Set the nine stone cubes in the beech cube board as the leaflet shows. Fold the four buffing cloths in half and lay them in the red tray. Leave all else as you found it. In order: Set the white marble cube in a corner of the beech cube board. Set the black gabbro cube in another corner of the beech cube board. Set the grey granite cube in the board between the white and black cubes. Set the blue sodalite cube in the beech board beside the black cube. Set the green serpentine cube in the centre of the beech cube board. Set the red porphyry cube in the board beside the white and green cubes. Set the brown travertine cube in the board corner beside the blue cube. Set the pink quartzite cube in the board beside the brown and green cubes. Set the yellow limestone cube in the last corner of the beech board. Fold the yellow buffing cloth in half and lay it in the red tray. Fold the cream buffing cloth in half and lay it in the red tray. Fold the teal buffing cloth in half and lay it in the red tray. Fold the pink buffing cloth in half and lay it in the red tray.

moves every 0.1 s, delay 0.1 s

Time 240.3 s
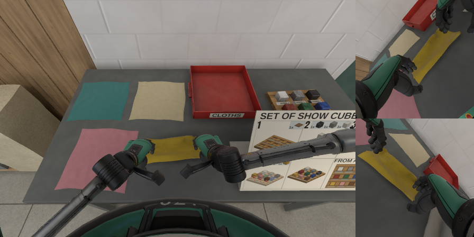C554 R518635309500600503473497596050t515514624i521579625m504579625r488580622l473581609e603551282 L473636304502600503475503403050t515486624i521421625m504421625r488420622l472418609e408589216 E500554

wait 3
R500503500 L500503500
R500506500 L501507499500500501500
R500509500499500500500 L501510499499500501500
R499510500 L501511499
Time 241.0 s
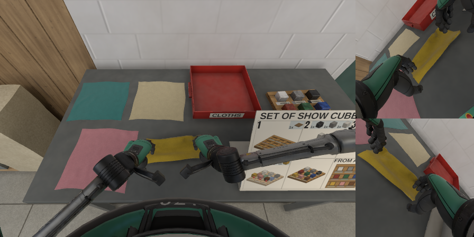C554 R518637309500600503473497596050t515514624i521579625m504579625r488580622l473581609e603552282 L474638304501600503475503403050t515486624i521421625m504421625r488420622l472418609e408589216 E500554

R499511501 L500512500
R500512501499500500500 L500513499499500500500
R500512500 L501513499499500501500
R499510500499500500500 L501511500499500501500
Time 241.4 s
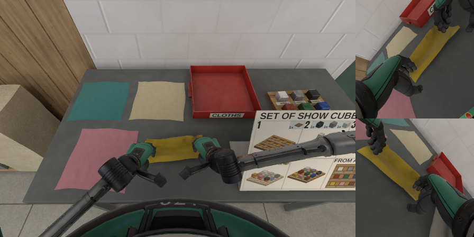C554 R518641309500600502473498596050t515514624i521579625m504579625r488580622l473581609e601554283 L474642303500600502475502403050t515486624i521421625m504421625r488420622l472418609e409590216 E500554

R499508500 L501509500
R500506500 L500506499
R500503500 L500504499
hold
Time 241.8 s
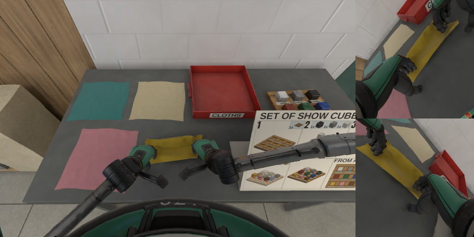C554 R518646309500600500474500596050t515514624i521579625m504579625r488580622l473581609e600556283 L474647303500600500475500403050t515486624i521421625m504421625r488420622l472418609e410590216 E500554

hold
R500500499 L500501499
R500500497 L500501498499500500500i500500501
R500499494e500498501 L499501496m499500500
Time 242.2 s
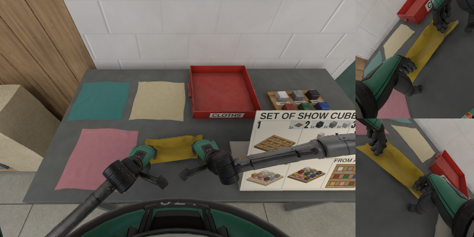C554 R518646309500600500474499596050t515514624i521579625m504579625r488580622l473581609e600556283 L474647303500600501475501403050t515486624i521421625m504421625r488420622l472418609e410590216 E500554

R500499493 L499501495
R500499493 L500502496
R500500492499499500500 L500502496i500503500
R500500493 L500502495m501500500
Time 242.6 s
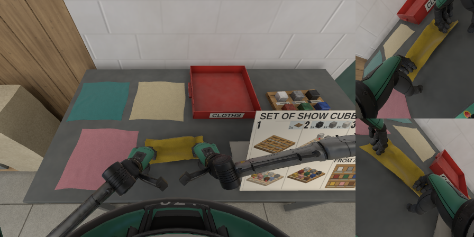C554 R518646306500600500474499596050t515514624i521579625m504579625r488580622l473581609e600556283 L474647302500600501475501403051t515486624i521418626m503421625r488420622l472418609e410590215 E500554

R500500493 L500502495i500504499
R500500495 L500502496498501500500
R500500496 L499501496i500504499
L500501497499500500500
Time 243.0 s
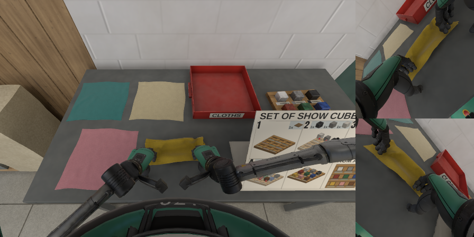C554 R518646304500600500473500596050t515514624i521579625m504579625r488580622l473581609e600557282 L474647301500600500474500403050t515486624i521421625m504420625r488420622l472418609e410589215 E500554

Li500502500
L500501499i500500501m500502500
Li500499501m500503500
Li500498500
hold
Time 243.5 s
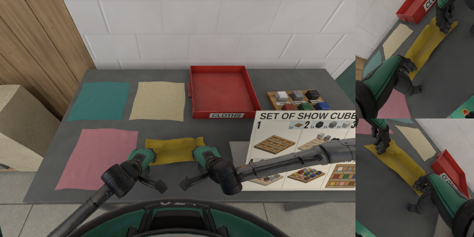C554 R518646303500600500473500596050t515514624i521579625m504579625r488580622l473581609e600557282 L474647300500600500474500403049t515486624i521422626m504420625r488420622l472418609e409589215 E500554

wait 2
Li501498500
Lm499501500
R500500501
R500501503500501500500 Li500498501
R500502504 Lm500501500
R500502504 L500501500
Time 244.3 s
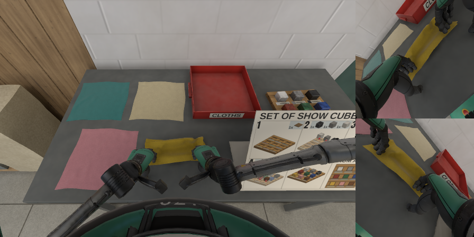C554 R518646304500600500474500596050t515514624i521579625m504579625r488580622l473581609e600557282 L474647300500600500474500403050t515486624i521421625m503421625r488420622l472418609e409589215 E500554

L500502500
R501501502 Lm500499500
hold
Rm500502501 Li500498500
hold
R501501499i500502501 L500502499
R501501496 L500502497
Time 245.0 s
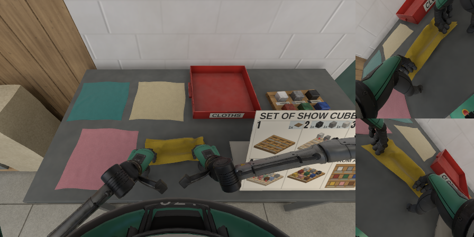C554 R518647305500600500474500596049t515514624i521578625m504578625r488580622l473581609e600557282 L474647300500600500474500403050t515486624i521421626m504421625r488420622l472418609e409589215 E500554

R500501492m499502500 L500502495i500498500
R500502489i500501500 L500502493499499500500m501500500
R500502488 L500502492i500501500
R501501487i500499499m500499500e499502500 L501502491i500503500
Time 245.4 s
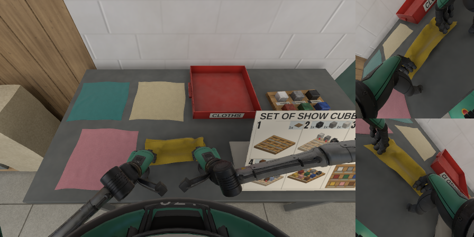C554 R518647302500600500474500596052t515514624i521581626m504581625r488580622l473581609e600558281 L474647299500600500475500403052t515486624i521417626m504420625r488420622l472418609e409589213 E500554

R501501487i500498499 L501502491i500505500m500502500
R500501488 L500502491
R500501488i500499500m501498500 L500502491i501506499
R500501489 L500502491i501507499m500502500
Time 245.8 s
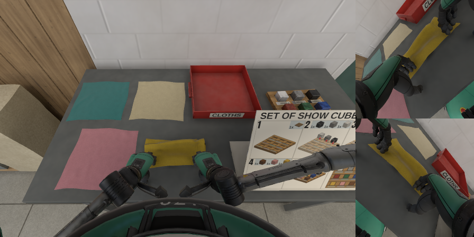C554 R518646297500600500474500596051t515514624i521580625m503581625r488580622l473581609e601559280 L474647296500600500475500403053t515486624i521417626m504420625r488420622l472418609e409588210 E500554

R500501490m501497500 L500502492i501507499
R500501492m500496500 L500502494i500504500m500503500
L500502496i500500501
Rm500495500 Li499497501m500505500
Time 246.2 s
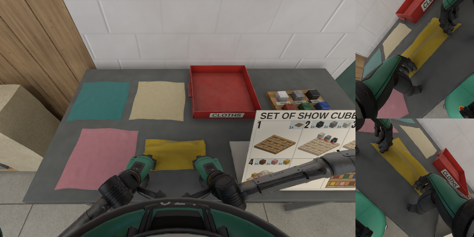C554 R518647293500600500474500596052t515514624i521580625m504582625r488580622l473581609e601560279 L474647293500600500475500403049t515486624i522424625m504418625r488420622l472418609e409587209 E500554

hold
Rm500495500 Li500497500
Li500497500m501505500
Li500497500
Rm500495499 Li500497500
hold
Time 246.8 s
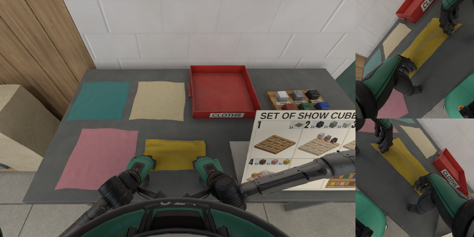C554 R518647293500600500474500596051t515514624i521580625m504580626r488580622l473581609e601560279 L474647293500600500475500403050t515486624i521421625m504420626r488420622l472418609e409587209 E500554

Lm500505499
hold
Rm500501500
Rm500503500 Lm500503500
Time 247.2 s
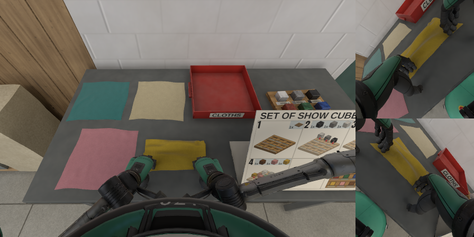C554 R518647293500600500474500596049t515514624i521580625m504576625r488580622l473581609e601560279 L474647293500600500475500403050t515486624i521419625m504422625r488420622l472418609e409587209 E500554

Ri500498500 Li500501500
Lm500500501
R500501500500500499500m500501501
Li501502501m500499500
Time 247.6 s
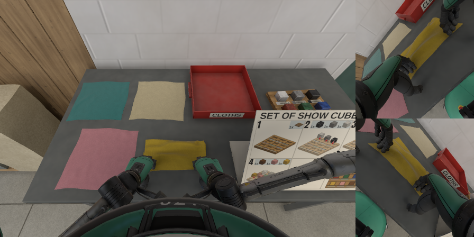C554 R518647293500600500474500596050t515514624i521580625m504578625r488580622l473581609e601560279 L474647293500600500475500403049t515486624i521419625m504424625r488420622l472418609e409587209 E500554

R500501497i501497500 L500502497m500498500
R500501495m500501500 L500502495i501503500
R500501492m500501500 L500503493m500498500e496497500
R500501489 L500503492i501505500e496497500
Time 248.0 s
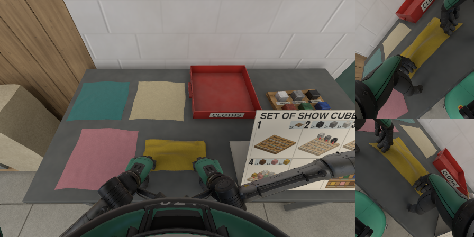C554 R518647292501600501474500597051t515514624i521579625m504580626r488580622l473581609e601561279 L474647292500600500476500403051t515486624i521418626m504422625r488420622l472418609e409586208 E500554

R499501488 L500503491e498497497
R499501488m501498500 L500503490498501501500i500506500m500501500
R500501490i499498501 L500503491
R500501493m500497500 L500503493i500508499
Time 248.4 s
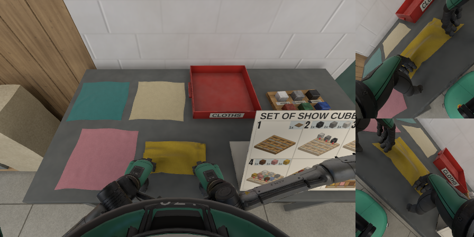C554 R518647288501600501474500597051t515514624i522579625m504581626r488580622l473581609e601562278 L474647290500600500475500403052t515486624i521417626m504420625r488420622l472418609e407585207 E500554

R500501495 Li500509499
L500503496i500509499m500502500
Ri500494499
Rm500501500
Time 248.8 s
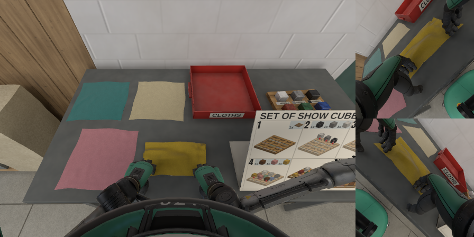C554 R518647286501600501474499597051t515514624i520582626m504579626r488580622l473581609e601563277 L474647289500600500475500403050t515486624i521422625m504419625r488420622l472418609e407585206 E500554

R501501499499500500500i501494499 Lm501503500
Li500501500m501504500
hold
Ri500500499 Li499499500
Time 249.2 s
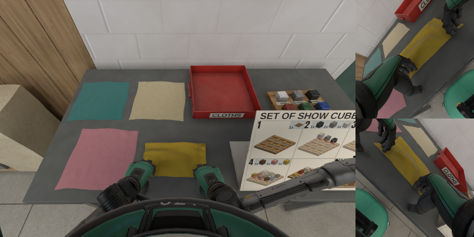C554 R518647286501600500474500597050t515514624i521578625m504579625r488580622l473581609e601562277 L474647289500600500475500403049t515486624i521425625m504419625r488420622l472418609e407585206 E500554

Ri500503500 Lm501505500
Li499498501
R500499501 L499502498i500498501
R500494504500500501500 L500497500499500499500i500497501m500505500
